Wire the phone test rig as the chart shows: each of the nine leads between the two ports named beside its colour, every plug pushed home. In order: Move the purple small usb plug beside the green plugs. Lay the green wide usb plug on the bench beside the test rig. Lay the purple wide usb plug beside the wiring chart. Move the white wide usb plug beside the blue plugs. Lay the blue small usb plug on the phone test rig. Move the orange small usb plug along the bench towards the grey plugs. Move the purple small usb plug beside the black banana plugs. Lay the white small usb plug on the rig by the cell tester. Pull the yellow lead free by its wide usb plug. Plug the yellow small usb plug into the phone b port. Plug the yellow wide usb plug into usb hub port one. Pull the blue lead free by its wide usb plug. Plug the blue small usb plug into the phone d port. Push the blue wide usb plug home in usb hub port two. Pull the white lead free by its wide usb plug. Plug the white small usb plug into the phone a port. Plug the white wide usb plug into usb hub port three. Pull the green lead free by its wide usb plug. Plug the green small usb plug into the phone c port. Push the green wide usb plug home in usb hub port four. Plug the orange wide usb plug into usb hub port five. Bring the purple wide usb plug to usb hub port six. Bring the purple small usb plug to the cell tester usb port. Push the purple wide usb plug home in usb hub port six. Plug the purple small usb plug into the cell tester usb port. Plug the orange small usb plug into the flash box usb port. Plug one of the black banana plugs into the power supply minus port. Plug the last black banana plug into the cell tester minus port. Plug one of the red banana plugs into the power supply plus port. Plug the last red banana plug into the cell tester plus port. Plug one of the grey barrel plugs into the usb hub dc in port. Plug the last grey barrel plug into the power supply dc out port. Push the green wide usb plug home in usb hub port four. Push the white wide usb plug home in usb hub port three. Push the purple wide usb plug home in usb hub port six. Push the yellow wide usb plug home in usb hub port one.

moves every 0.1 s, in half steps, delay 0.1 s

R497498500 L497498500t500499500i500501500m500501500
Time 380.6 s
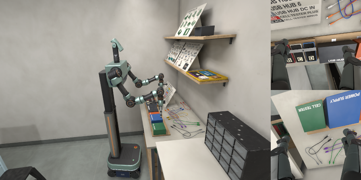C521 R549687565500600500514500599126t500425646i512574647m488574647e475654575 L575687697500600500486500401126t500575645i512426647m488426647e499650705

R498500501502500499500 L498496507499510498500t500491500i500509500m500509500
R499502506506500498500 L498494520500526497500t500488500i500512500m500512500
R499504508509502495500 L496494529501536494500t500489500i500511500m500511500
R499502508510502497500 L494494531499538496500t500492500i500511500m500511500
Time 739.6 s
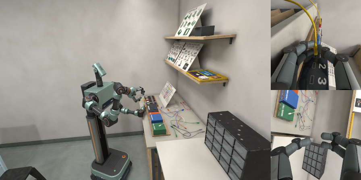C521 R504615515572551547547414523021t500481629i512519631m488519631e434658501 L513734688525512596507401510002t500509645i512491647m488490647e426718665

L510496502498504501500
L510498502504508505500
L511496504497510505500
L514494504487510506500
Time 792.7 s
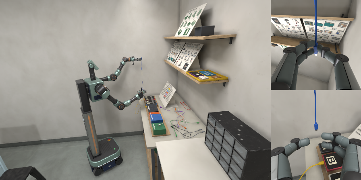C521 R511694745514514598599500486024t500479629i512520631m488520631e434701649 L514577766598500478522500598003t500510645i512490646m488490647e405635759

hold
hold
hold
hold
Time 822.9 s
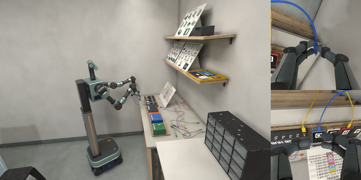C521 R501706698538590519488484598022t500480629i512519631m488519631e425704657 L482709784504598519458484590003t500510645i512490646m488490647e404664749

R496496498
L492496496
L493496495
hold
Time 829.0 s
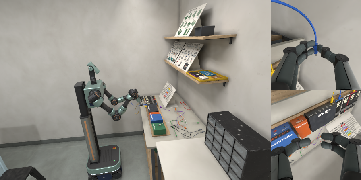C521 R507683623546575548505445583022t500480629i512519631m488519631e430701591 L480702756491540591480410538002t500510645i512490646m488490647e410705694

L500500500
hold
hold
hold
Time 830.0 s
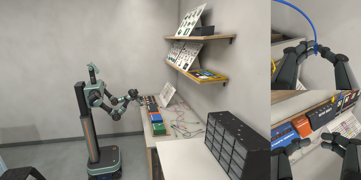C521 R507683619547575546506445583022t500480629i512519631m488519631e429701589 L482703753493540591481410539002t500510645i512490646m488490647e411705692

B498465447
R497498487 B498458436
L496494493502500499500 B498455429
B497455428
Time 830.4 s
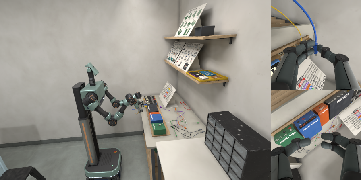C521 R504683580554575538519445581022t500480629i512519631m488519631e423701566 L501703716507540591487410541002t500510645i512490646m488490647e420705671

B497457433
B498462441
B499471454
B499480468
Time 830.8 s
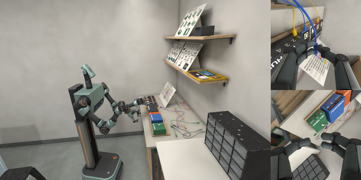C521 R491683536560575528534444576022t500480629i512519631m488519631e409701537 L513702670524539589494409542002t500510645i512490646m488490647e426705640

B500491485
hold
hold
hold
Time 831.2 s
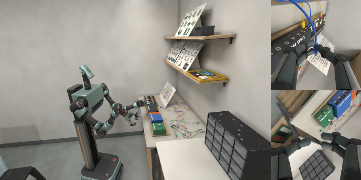C521 R488683527561575526537444575022t500480629i512519631m488519631e404701529 L516703660528540587496410542002t500510645i512490646m488490647e427705631

hold
hold
hold
hold
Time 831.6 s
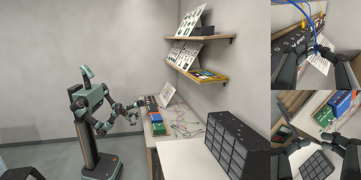C521 R488683527561575526537444575022t500480629i512519631m488519631e404701529 L516702660528540587496409542002t500510645i512490646m488490647e427705631

hold
hold
hold
hold
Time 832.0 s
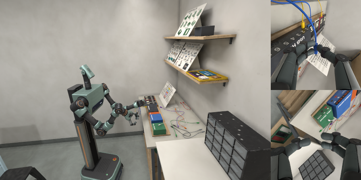C521 R488683528561575525537445575022t500480629i512519631m488519631e404701529 L516703661528540587496410542002t500510645i512490646m488490647e427705631

L483530527511498507500
L468562555523498515500
L458578571530496517500t500486493m500512495
L458572566528496515500t500487494m500511495
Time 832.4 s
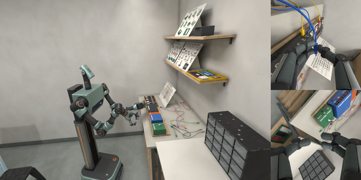C521 R488683527561575526537445575022t500480629i512519631m488519631e404701529 L511711668524532592502405533002t500510645i512490646m488490647e423708635

L465570558527496514500
L477566548523498509500
L496560527514500504500
L509552511
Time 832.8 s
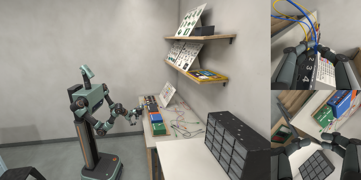C521 R488683528561575525537445575022t500480629i512519631m488519631e404701529 L506725680520516597510402515002t500510645i512490646m488490647e417712643

L511528501500500500500t500486493m500512495
L503508500t500487494m500511495
hold
hold
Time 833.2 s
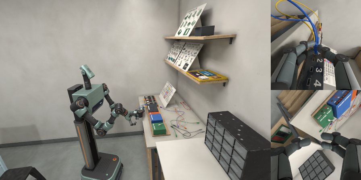C521 R488683527561575525537445575022t500480629i512519631m488519631e404701529 L507731680520515597510401514002t500510645i512490646m488490647e419711644

hold
hold
hold
hold
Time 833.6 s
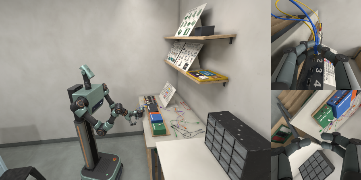C521 R488683528561575525537445575022t500480629i512519631m488519631e404701529 L507731680520516597510401514002t500510645i512490646m488490647e419711644

hold
hold
hold
hold
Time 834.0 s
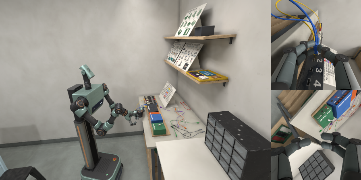C521 R488683528561575525537445575022t500480629i512519631m488519631e404701529 L507731680520516597510401514002t500510645i512490646m488490647e419711644

L510502499500498503500
L523506499501498507500
L530508498501496507500
L526508500501496507500
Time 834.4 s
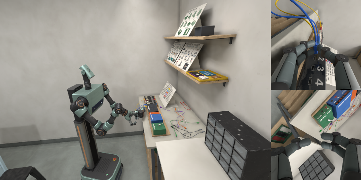C521 R488683528561575525537445575022t500480629i512519631m488519631e404701529 L510732680518516597513402514002t500510645i512490646m488490647e422710643

L514502498
hold
hold
hold
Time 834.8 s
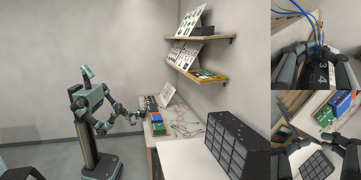C521 R488683528561575525537445575022t500480629i512519631m488519631e404701529 L513733680516516597515402514002t500510645i512490646m488490647e428706642

L498498501
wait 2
L500498500
L503498500
L506498501
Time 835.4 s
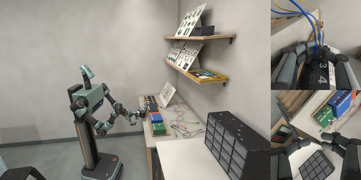C521 R488683528561575525537445575022t500480629i512519631m488519631e404701529 L514733680517516597515402514002t500510645i512490646m488490647e428706642

L507498499497500500500
L507496499494500499500
L510496499494500499500t500486493m500512495
L511498501503500500500t500484492i500512495m500513494
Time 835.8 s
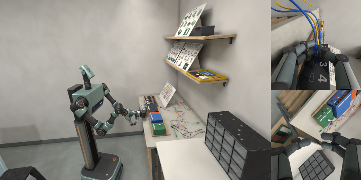C521 R488683528561575525537445575022t500480629i512519631m488519631e404701529 L515733680516518597515402516002t500510645i512490646m488490647e430705642

L512500498510502499500t500482491i500514494m500515494
L507500499m500516493
L503496500497502500500
hold
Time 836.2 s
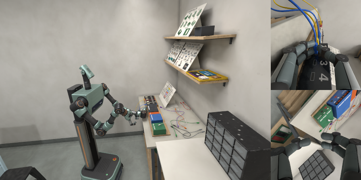C521 R488683528561575526537445575022t500480629i512519631m488519631e404700529 L516733680516515598515402512002t500510645i512490646m488490647e432704641

hold
hold
hold
L500498500t500484492i500512495m500514494
Lt500493496i500505497m500506497
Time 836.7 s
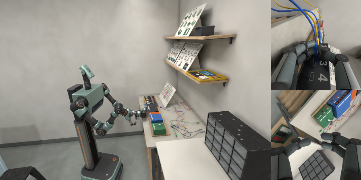C521 R488683527561575525537445575022t500480629i512519631m488519631e404700529 L516733680516517597515402514002t500510645i512490646m488490647e431705641

L500498500494500499500t500503499i500497499m500498499
L500496500490502498500t500506500i500494500m500495499
L497496503492508494500t500507501i500494501m500494500
L494498505495514491500t500505501
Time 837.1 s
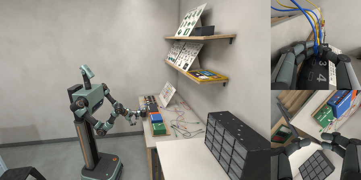C521 R488683527561575525537445575022t500480629i512519631m488519631e404701529 L516733680517520596515403518009t500514645i512487646m488488646e430705642

L492500506498516491500t500502501i500499501m500495501
L492500506498516491500
Lt500499500m500499501
Lm500501500
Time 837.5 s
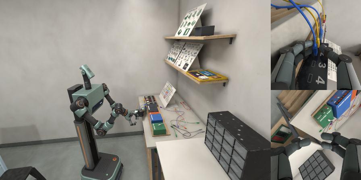C521 R488683528561575525537445575022t500480629i512519631m488519631e404701529 L515733681529521593511402519016t500517646i512484647m488483647e422710645

hold
hold
L497496500
hold
hold
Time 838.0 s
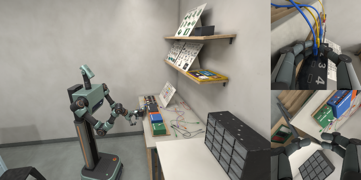C521 R488683528561575525537445575022t500480629i512519631m488519631e404701529 L515733681529521593510402519015t500516646i512485647m488484647e421710646

Lt500495500i500506500m500505500
L497500500503500500500
L499500498506500501500t500495500i500506500m500505500
L500498500508500501500t500495500i500507500m500506500
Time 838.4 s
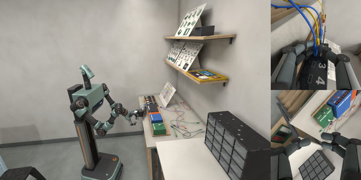C521 R488683528561575525537445575022t500480629i512519631m488519631e404701529 L515734681529520594511402517007t500512646i512489647m488488647e421710646

Lt500499499i500502499m500501499
Lt500491496i500508496m500507497
L500496500t500483492i500514493m500513494
L502498499500500503500t500479490i500517492m500517493
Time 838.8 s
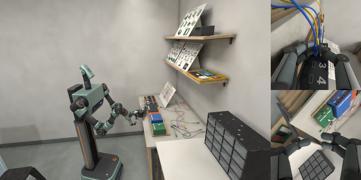C521 R488683528561575525537445575022t500480629i512519631m488519631e404701529 L515733681529517594511402514003t500511645i512491647m488489647e422710645

L502498499
hold
hold
L506498501501504502500
L510498502501508502500
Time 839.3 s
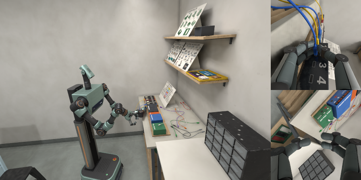C521 R488683528561575525537445575022t500480629i512519631m488519631e404701529 L515733681529517594512402514002t500509645i512491647m488490647e422710645

L514498501498506501500
L516498500
L518498500502502499500
L518500500507502499500
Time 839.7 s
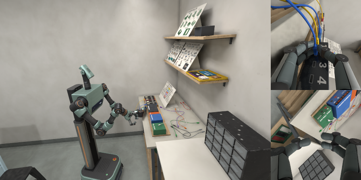C521 R487683528561575526537444575022t500480629i512519631m488519631e404700529 L515733681531518594514402514002t500509645i512491647m488490647e422710645

L514500501504502499500
L514498501499502498500
hold
hold
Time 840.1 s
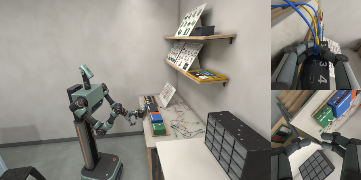C521 R487683527561575526537444575022t500480629i512519631m488519631e404700528 L516733681531516594515402512001t500509645i512491647m488490647e423709645

hold
L508498501500504497500
L501498502502506499500
L496498501
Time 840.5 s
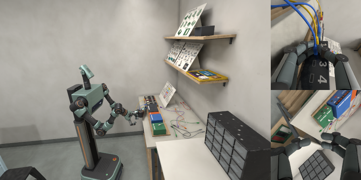C521 R488683527561575525537445575022t500480629i512519631m488519631e404700528 L516733681532516593515402512001t500509645i512491647m488490647e422710645

L493498501502502499500
L493498501
hold
L494498499
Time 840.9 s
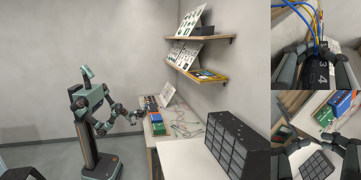C521 R488683527561575525537445575022t500480629i512519631m488519631e404700528 L516733681534515593515402511001t500509645i512492647m488490647e420711646

hold
Rt500499500i500501500m500501500 Li500516493
R493498504502498499500 L496498498t500487493i500510495m500510495
R489500506503498500500 L497498500498500501500t500499498i500500498m500501498
R488500507504498499500 L497498497493500501500t500508500i500492500m500494500
R489500509504496499500 L496496495486500499500t500509500i500491500m500493500
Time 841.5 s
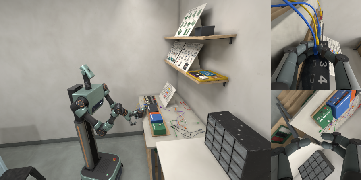C521 R487683528561575527536444574023t500479629i512520631m488520631e404701529 L516733681534516593515402511003t500510645i512491646m488490647e420711646

R491500508504496499500 L494492489475500498500t500508501i500492501m500492501
R491500508 L492486484467500498500t500503500i500497500m500495500
R489500509504498499500 L488478476463502499500m500499500
R489500509504496499500 L484472474463500499500t500499500
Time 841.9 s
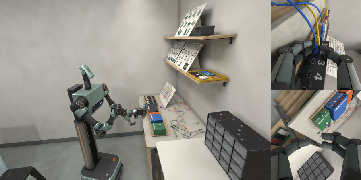C521 R486684530561574530534442574023t500479629i512520631m488520631e402702528 L515733679534530589514405527019t500519645i512483647m488482647e418712647

R488500507504496499500 L482452481476500499500
R488500507504496499500 L480436491489498499500
R489500509 L478442508491494495500
R489498509503496500500 L479458525487486487500
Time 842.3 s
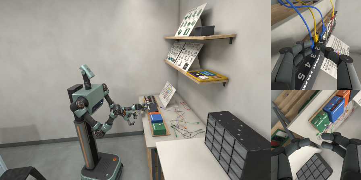C521 R484684532560572534532439573023t500479629i512520631m488520631e401703528 L512724675534546582514411544018t500518645i512483646m488483647e416712648

R488498510504496499500 L478474539483480483500
R489500509504496499500 L480482545479478481500
R489500509504498499500 L483488545478476480500
R489500509503498500500 L484490547478476477500
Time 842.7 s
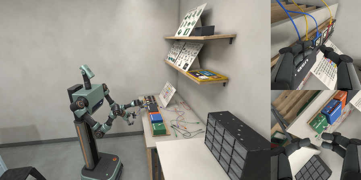C521 R482684534560571537530437572023t500479629i512520631m488520631e399704528 L508718682530552580499417555018t500518645i512483646m488483647e417712657

R486500509503496500500 L486494548478476477500
R486498509504496499500 L487494547478476480500
R488500507506496501500 L490494547479474481500
R488500507 L493496550481472480500
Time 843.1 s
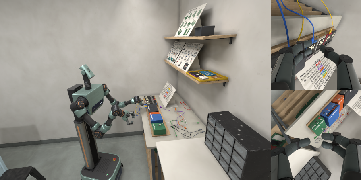C521 R480684536559570540529435571023t500479629i512520631m488520631e398705528 L505717692526560576475428565018t500518645i512483646m488483647e419708671

R488500507503496500500 L493498550481472480500
R486498509504496499500 L493498550482472481500
R486498509504496499500 L493498550482472481500
R488498507504498499500 L491496549483470483500
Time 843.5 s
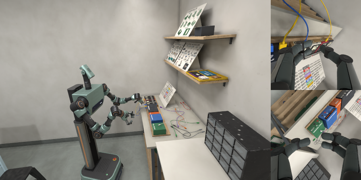C521 R477685538558569544527433569023t500479629i512520631m488520631e396706527 L504717702520567571452443567018t500518645i512483646m488483647e420701686

R488500507504496499500 L490494547482470484500
R488500507503496500500 L492496543482470484500
R487498506503496500500 L491494542484468484500
R486498509504496499500 L489492540484466484500
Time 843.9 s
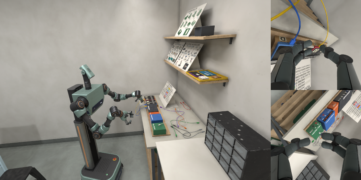C521 R475685540557568547525431568023t500479629i512520631m488520631e394707527 L502717712513574566432458561018t500518645i512483646m488483647e421692698

R485500507 L488490536486468486500
R485498507504498502500 L487490534486466486500
R485498507504496502500 L486490530486466486500
R487498506504496499500 L488488526486468486500
